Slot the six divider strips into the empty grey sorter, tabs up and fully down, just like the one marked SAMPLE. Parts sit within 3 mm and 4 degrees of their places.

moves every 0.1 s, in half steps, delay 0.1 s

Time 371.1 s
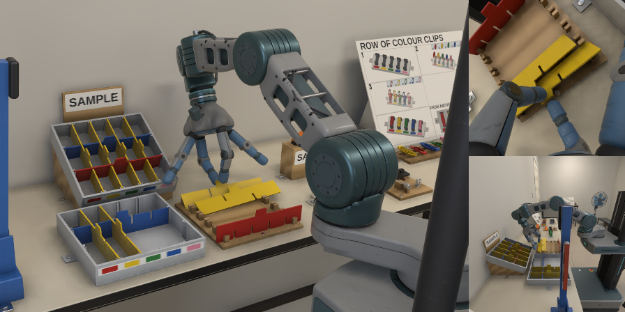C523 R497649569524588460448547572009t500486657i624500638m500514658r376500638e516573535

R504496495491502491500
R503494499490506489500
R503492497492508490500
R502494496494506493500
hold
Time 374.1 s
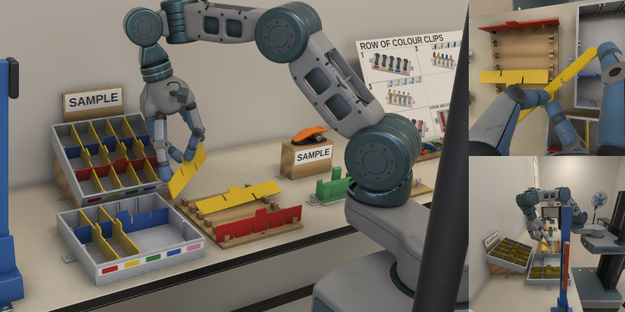C523 R478627544529596497407529522000t500492656i598500655m500508657r402500655e525561530

R451504416496432527500
R453510421495434524500
R457520432494442522500
R466528445492452516500
R477526463492466512500e498544495
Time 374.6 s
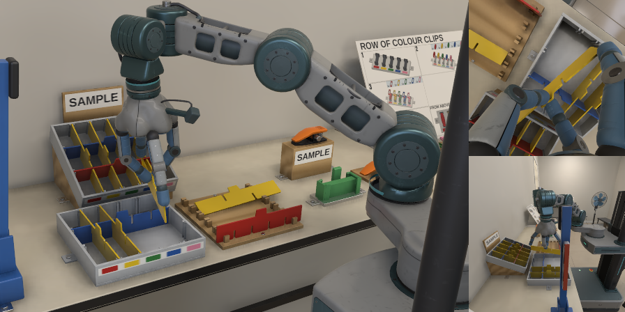C523 R465629523505600508407507464000t500492656i598500655m500508657r402500655e523573524

R484520477494480508500e508532497
R494510489497492505500
R497504497499498502500
hold
hold
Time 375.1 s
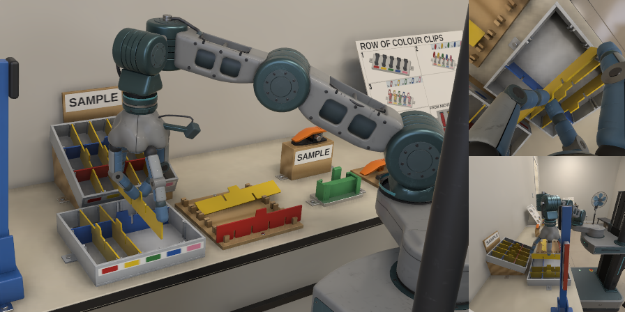C523 R461633517497600504415500448000t500492656i598500655m500508657r402500655e523580523

hold
R502510501499500502500
R502520501499498502500
R502522501
R500520500
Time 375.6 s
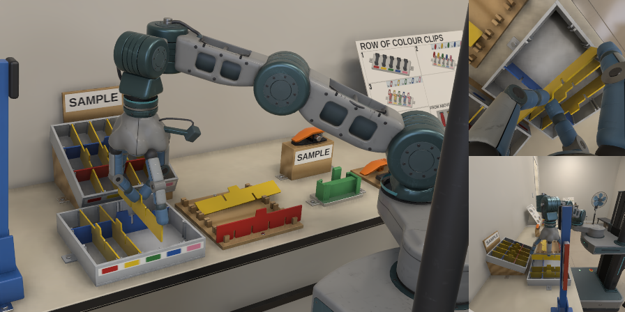C523 R461635517497600504415499447000t500492656i598500655m500508657r402500655e524582524

R501514498
R501508498
R502506496498500499500
R500508500496500498500
R498510504495500497500
